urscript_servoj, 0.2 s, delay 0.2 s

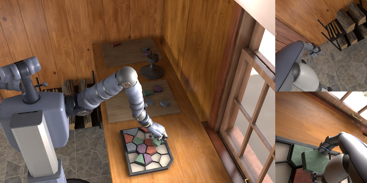R joints 25 141 -107 131 24 -34 156, 4 -615 893, 1 0 -100, -31 -95 -1, 45, tips 15 15 124, 23 76 125, 6 74 125, -10 42 56, -22 42 51. L joints 94 33 -99 136 53 -97 112, 411 84 946, 0 0 -100, -99 -15 0, 85, tips 15 3 125, 24 -97 125, 6 -97 126, -10 -40 66, -21 -39 59. Torso joints 665. Base. Camera -1027 -313 2143, 75 -14 -64, -18 -98 0
servoj([0.4282, 2.4677, -1.8634, 2.2897, 0.4232, -0.5987, 2.7157]) # right
rq_move(135) # right
set_thumb([0.015, 0.015, 0.124]) # right
set_index([0.023, 0.076, 0.125]) # right
set_middle([0.006, 0.074, 0.125]) # right
set_ring([-0.010, 0.042, 0.056]) # right
set_little([-0.022, 0.042, 0.051]) # right
servoj([1.6428, 0.5686, -1.7363, 2.3751, 0.9269, -1.6899, 1.9548]) # left
rq_move(29) # left
set_thumb([0.015, 0.003, 0.125]) # left
set_index([0.024, -0.097, 0.125]) # left
set_middle([0.006, -0.097, 0.126]) # left
set_ring([-0.010, -0.040, 0.066]) # left
set_little([-0.021, -0.039, 0.059]) # left
set_torso([0.665])
set_base([0.000, 0.000, 0.0000])

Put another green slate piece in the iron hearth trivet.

servoj([0.4811, 2.4690, -2.0869, 2.1344, 0.4799, -0.4875, 2.7821]) # right
rq_move(175) # right
set_thumb([0.016, 0.029, 0.122]) # right
set_index([0.023, 0.068, 0.124]) # right
set_middle([0.006, 0.068, 0.123]) # right
set_ring([-0.011, 0.042, 0.057]) # right
set_little([-0.021, 0.041, 0.052]) # right
servoj([1.6433, 0.5692, -1.7364, 2.3746, 0.9266, -1.6895, 1.9539]) # left
rq_move(28) # left
set_base([0.000, 0.000, -0.0005])
